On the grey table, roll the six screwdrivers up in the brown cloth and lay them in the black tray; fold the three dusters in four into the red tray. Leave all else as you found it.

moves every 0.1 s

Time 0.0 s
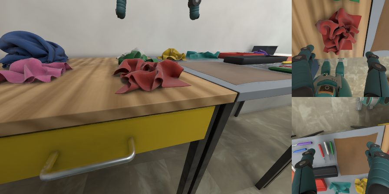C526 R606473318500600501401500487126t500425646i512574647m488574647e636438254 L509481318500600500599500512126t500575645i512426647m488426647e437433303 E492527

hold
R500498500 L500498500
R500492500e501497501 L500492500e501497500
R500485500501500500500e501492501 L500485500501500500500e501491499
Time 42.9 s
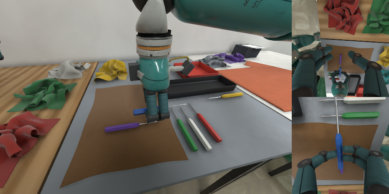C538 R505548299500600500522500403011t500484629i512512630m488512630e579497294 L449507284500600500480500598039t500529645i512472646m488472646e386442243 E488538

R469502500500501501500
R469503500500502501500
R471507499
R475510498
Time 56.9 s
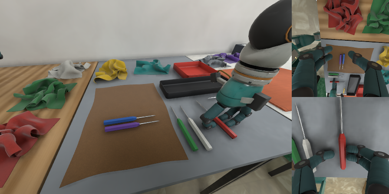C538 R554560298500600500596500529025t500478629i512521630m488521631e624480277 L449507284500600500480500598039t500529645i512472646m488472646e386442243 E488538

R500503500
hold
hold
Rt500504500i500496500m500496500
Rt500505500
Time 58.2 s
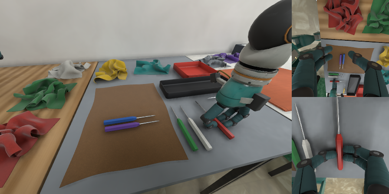C538 R554560298500600501596500529013t500483629i512513630m488513630e623480277 L449507284500600500480500598039t500529645i512472646m488472646e386442243 E488538

Rt500504499i500498500m500498500
Ri500498500m500498500
hold
hold
R500498499
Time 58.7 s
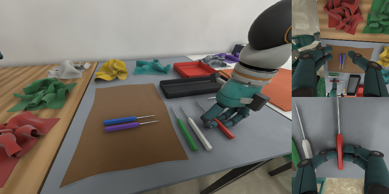C538 R554560298500600501596500529012t500484629i512513630m488513630e624480277 L449507284500600500480500598039t500529645i512472646m488472646e386442243 E488538

R500495499
R500492500
R500491500
R500491500
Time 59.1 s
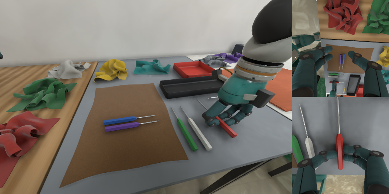C538 R554557298500600500596500529012t500484629i512514631m488513631e624478277 L449507284500600500480500598039t500529645i512472646m488472646e386442243 E488538

R500491500
R500491500
R500492500
hold
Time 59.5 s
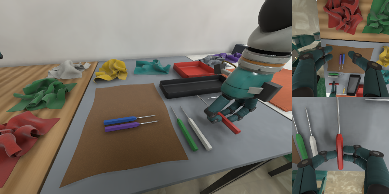C538 R554553298500600500596500529012t500484629i512514631m488513631e624476277 L449507284500600500480500598039t500529645i512472646m488472646e386442243 E488538

hold
R500500500
hold
R499499500
R495496501500503500500
R489492501500508500500i500497499m500497499
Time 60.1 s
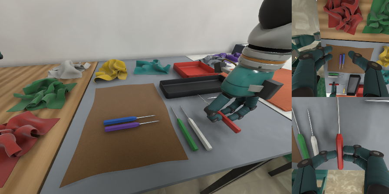C538 R554552298500600500596500528012t500484629i512514631m488513631e624476278 L449507284500600500480500598039t500529645i512472646m488472646e386442243 E488538

R482490501500513500500
R478490502500516500500
R476492503500518500500
R475495502500518500500
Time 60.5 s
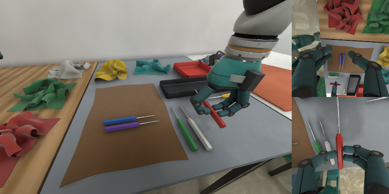C538 R545548299500600500600500504011t500484629i512513631m488513631e618479283 L449507284500600500480500598039t500529645i512472646m488472646e386442243 E488538

R475498502500518500500
R475499503500518500500
R475500503500518500500
R476500503500518500500
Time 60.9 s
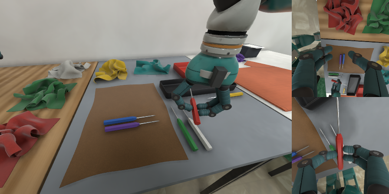C538 R534547300500600500597500477011t500484629i512513631m488513631e608484289 L449507284500600500480500598039t500529645i512472646m488472646e386442243 E488538

R476500503500518500500
R475500503500518500500
R475500503500518500500
R475500502500518500500
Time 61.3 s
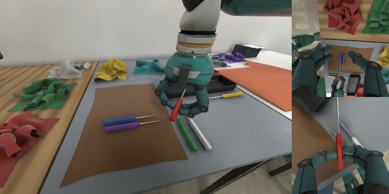C538 R523547301500600500587500452011t500484629i512513631m488513631e598488293 L449507284500600500480500598039t500529645i512472646m488472646e386442243 E488538

R475501502500518500500
R476501503500518500500
R476500503501517500500
R475500503501518500500
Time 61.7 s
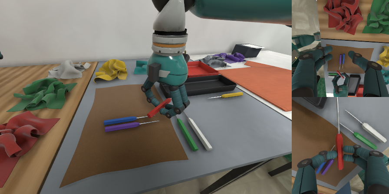C538 R512547302500600500571500430011t500484629i512513631m488513631e587491295 L449507284500600500480500598039t500529645i512472646m488472646e386442243 E488538

R475500503500518500500
R475500503500518500500
R475500503500518500500
R476500502500518500500
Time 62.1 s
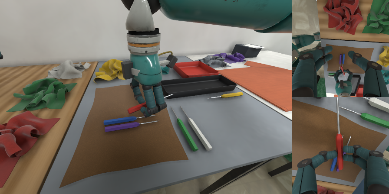C538 R501547303500600500549500413011t500484629i512513631m488513631e576494297 L449507284500600500480500598039t500529645i512472646m488472646e386442243 E488538

R475501502500518500500
R475503501501517500500
R476506500501514500500
R478509500500510500500
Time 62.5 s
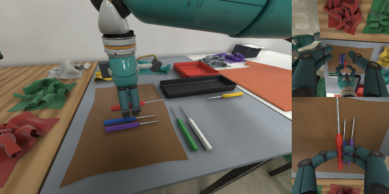C538 R490549304500600500526500403011t500484629i512513631m488513631e565496296 L449507284500600500480500598039t500529645i512472646m488472646e386442243 E488538

R483512499500506500500
R489513498
R494512499500501501500
R498510499
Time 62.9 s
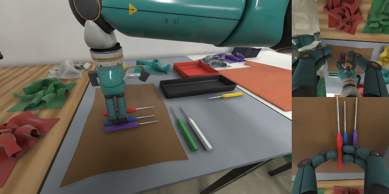C538 R485554303500600500520500402011t500484629i512513631m488513631e559498295 L449507284500600500480500598039t500529645i512472646m488472646e386442243 E488538

R500506500
hold
hold
hold
Rt500501499i500498499m500498499
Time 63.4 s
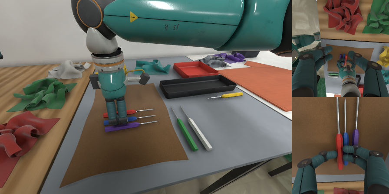C538 R485556303500600500520500402011t500484629i512513631m488513631e560499295 L449507284500600500480500598039t500529645i512472646m488472646e386442243 E488538

Rt500500501i500499500m500499500
Rt500499500i500502500m500502500
Rt500497500i500503500m500503500
Rt500493499i500508500m500508500
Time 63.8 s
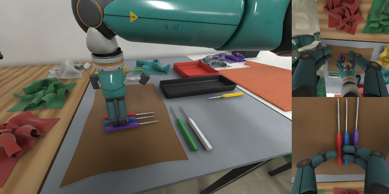C538 R485555303500600500520500402016t500482630i512515631m488515631e560499295 L449507284500600500480500598039t500529645i512472646m488472646e386442243 E488538

Rt500495500
hold
hold
hold
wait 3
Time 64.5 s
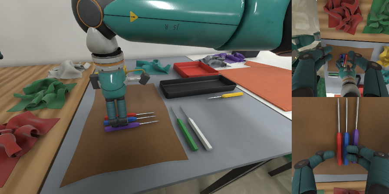C538 R485555303500600500520500402026t500478630i512521631m488521631e560499295 L449507284500600500480500598039t500529645i512472646m488472646e386442243 E488538

R501493500t500492500i500508500m500508500
R502486500t500487504i500516507m500516507
R505482500500498500500t500483511i500522515m500522515
R509483498500496499500t500476515i500524514m500524514
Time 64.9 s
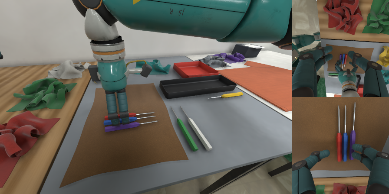C538 R486550303500600500522500403060t500463638i512540642m488540642e561497296 L449507284500600500480500598039t500529645i512472646m488472646e386442243 E488538

R515487498500491499500t500480511i500515507m500515507
R518491497500485500500i500510502m500510502
R522496496500483500500
R524499496499483500500
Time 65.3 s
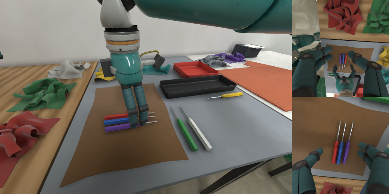C538 R495546302500600501543501409090t500446646i512553646m488553646e568494297 L449507284500600500480500598039t500529645i512472646m488472646e386442243 E488538

R525500496499482500500t500499499
R524500496500482500500
R524500496500483500500t500499500
R524500496500483500500
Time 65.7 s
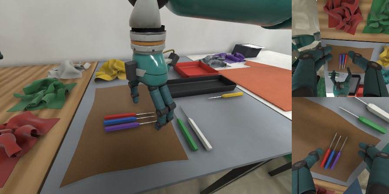C538 R504546300500600501562501422091t500445645i512554646m488553646e579492297 L449507284500600500480500598039t500529645i512472646m488472646e386442243 E488538

R525500496499483500500
R525500495499482500500
R524500496500482500500
R524500496500483500500
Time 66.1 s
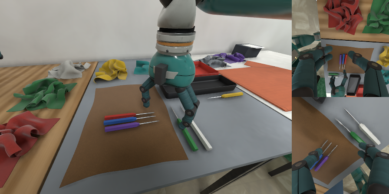C538 R516546298500600500583500444092t500445646i512554646m488553646e590490295 L449507284500600500480500598039t500529645i512472646m488472646e386442243 E488538

R524500496500483500500
R524500496500483500500
R524500496500483500500
R524500496500482500500
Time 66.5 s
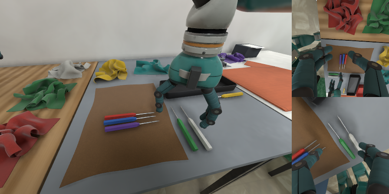C538 R527546296500600501595501467092t500445646i512554646m488553646e601487292 L449507284500600500480500598039t500529645i512472646m488472646e386442243 E488538

R524500496499482500500
R525500496499483499500
R524500496500483500500
R524500496500483500500
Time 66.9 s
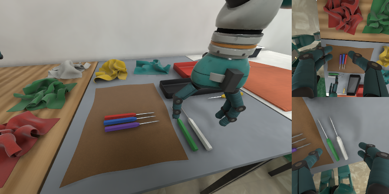C538 R538546295500600500600500494092t500445646i512554646m488553646e611482287 L449507284500600500480500598039t500529645i512472646m488472646e386442243 E488538

R523501496500483500500
R521503496500483500500
R517505497500486500500
R512505498500491500500
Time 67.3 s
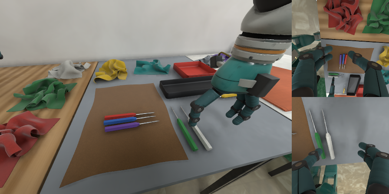C538 R546548293500600500599500516092t500445646i512554646m488553646e619479282 L449507284500600500480500598039t500529645i512472646m488472646e386442243 E488538

R506507499500495500500
R502508500500497500500
R500506500
hold
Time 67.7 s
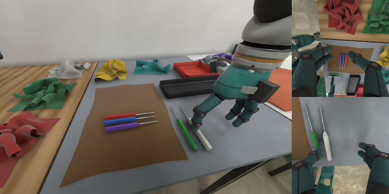C538 R547550293500600500598500520092t500445646i512554646m488553646e620479281 L449507284500600500480500598039t500529645i512472646m488472646e386442243 E488538

R500500500500500500500
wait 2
R500502501
R500505501
R500507500
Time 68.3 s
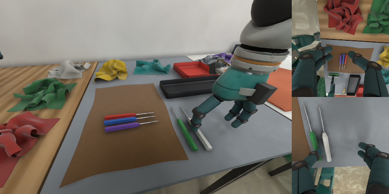C538 R547552293500600500598500520092t500445646i512554646m488553646e620480281 L449507284500600500480500598039t500529645i512472646m488472646e386442243 E488538

R500507500
R500507500
R500507500
hold
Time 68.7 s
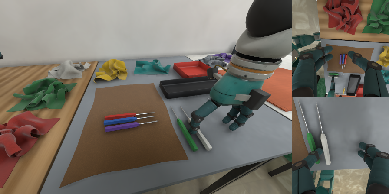C538 R547554293500600500598500520092t500445646i512554646m488553646e620481281 L449507284500600500480500598039t500529645i512472646m488472646e386442243 E488538

hold
R500500500
hold
R501500500
R503500501
R505500501
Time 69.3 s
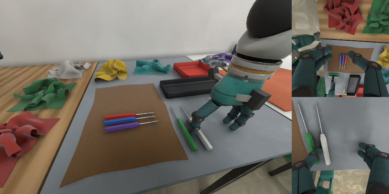C538 R548555294500600500598500520092t500445646i512554646m488553646e620481280 L449507284500600500480500598039t500529645i512472646m488472646e386442243 E488538

R508500501
R510500502
R511500503
R511500502
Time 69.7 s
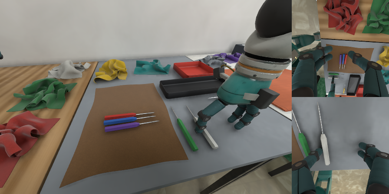C538 R551555294500600500598500520092t500445646i512554646m488553646e623479278 L449507284500600500480500598039t500529645i512472646m488472646e386442243 E488538

R511500502
R510500502
R509500502
R508500502
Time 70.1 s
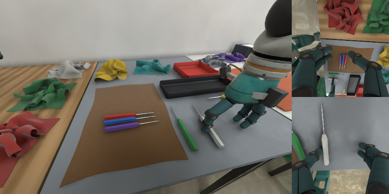C538 R556555295500600500598500520092t500445646i512554646m488553646e626477275 L449507284500600500480500598039t500529645i512472646m488472646e386442243 E488538

R506500501
R503500501e501495499
R501500500
hold
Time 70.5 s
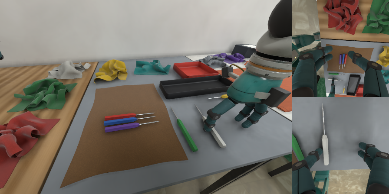C538 R558555296500600500598500520092t500445646i512554646m488553646e627476275 L449507284500600500480500598039t500529645i512472646m488472646e386442242 E488538

hold
hold
hold
R498500500t500508500i500491500m500492500
R497500499500501500500t500513497i500487496m500487496
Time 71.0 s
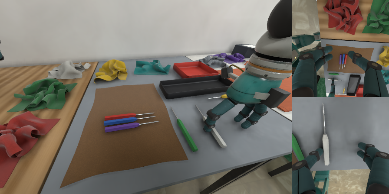C538 R557555295500600500598500520089t500446646i512552646m488552646e627476275 L449507284500600500480500598039t500529645i512472646m488472646e386442243 E488538

R496500499i500487494m500487494
R496500499500501500500t500507496i500486486m500486486
R496500499500502500500t500504495i500488487m500488487
R496500499t500508491i500489491m500489491
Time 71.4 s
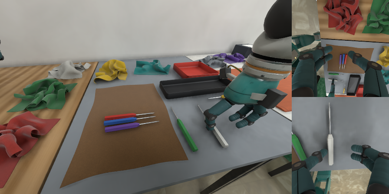C538 R556555295500600500598500518057t500459641i512533634m488533634e626477276 L449507284500600500480500598039t500529645i512472646m488472646e386442243 E488538

R495499499500501500500t500512488i500490497m500490497
R496500499500501500500i500494499m500494499
R496500499500501500500t500506495i500495500m500495500
R496500498500501500500t500504499i500496500m500496500
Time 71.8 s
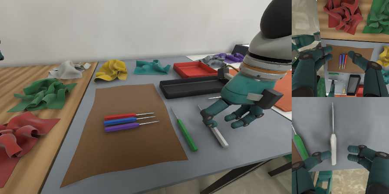C538 R554555294500600500599500516035t500471629i512523630m488523631e624478277 L449507284500600500480500598039t500529645i512472646m488472646e386442243 E488538

R496500499500501500500t500504500m500497500
R496500499500502500500t500505500
R496500499t500505500
R496500499500501500500t500506499i500498499m500498499
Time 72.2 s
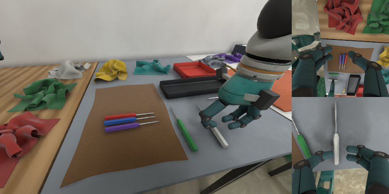C538 R552555294500600500599500514028t500476629i512521630m488521631e623479278 L449507284500600500480500598039t500529645i512472646m488472646e386442243 E488538

R496500499500501500500t500500499i500499500m500499500
R496500499500501500500t500502499i500497499m500497499
R496500499500501500500t500499501i500501501m500501501
R496500499500502500500
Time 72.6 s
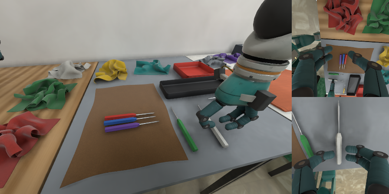C538 R550555293500600500599500512024t500478629i512520630m488520630e622480279 L449507284500600500480500598039t500529645i512472646m488472646e386442243 E488538

R496500499
R496500499500501500500i500501500m500501500
R496500499500501500500
R496500499500501500500
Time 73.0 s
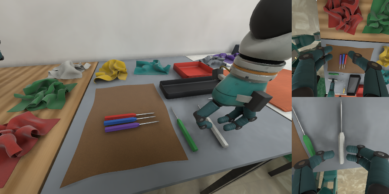C538 R548555293500600500599500510026t500478629i512521631m488521631e621481279 L449507284500600500480500598039t500529645i512472646m488472646e386442243 E488538

hold
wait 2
R500501499
R500503499
R500506500
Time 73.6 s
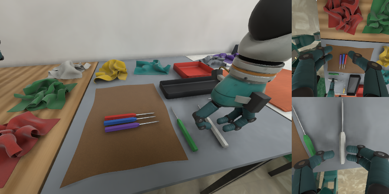C538 R548555293500600500599500510026t500478629i512521631m488521631e620482280 L449507284500600500480500598039t500529645i512472646m488472646e386442243 E488538

R500507500
R499507500
R499507500
R500506500
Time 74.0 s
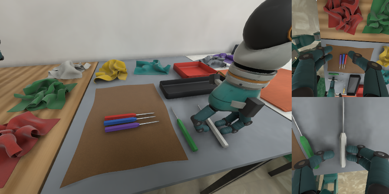C538 R548559293500600500599500510026t500478629i512521631m488521631e620484280 L449507284500600500480500598039t500529645i512472646m488472646e386442243 E488538

R501505500
R500504500
R500503500
hold
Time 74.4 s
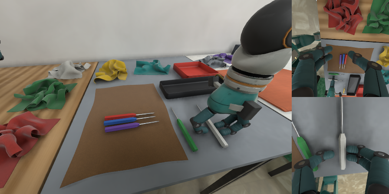C538 R548560293500600500599500510026t500478629i512521630m488521630e620485279 L449507284500600500480500598039t500529645i512472646m488472646e386442243 E488538

hold
Rt500505500i500495500m500495500
hold
hold
Rt500503501i500496501m500496501
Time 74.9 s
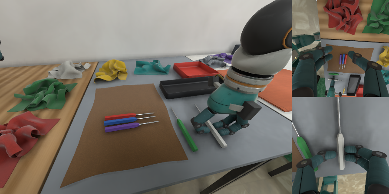C538 R548560293500600500599500510017t500482629i512517630m488517630e620485279 L449507284500600500480500598039t500529645i512472646m488472646e386442243 E488538

Ri500496501m500496501
Rt500502500i500496500m500495500
Rt500499500i500495500m500495500
Rt500500499i500499499m500500499
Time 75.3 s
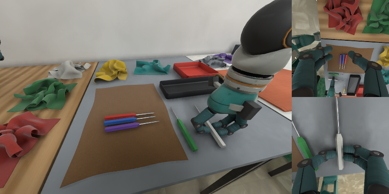C538 R548560293500600500599500510012t500483629i512513630m488513631e620484279 L449507284500600500480500598039t500529645i512472646m488472646e386442243 E488538

Rt500502498i500499499m500499499
hold
Rt500504499i500499500
hold
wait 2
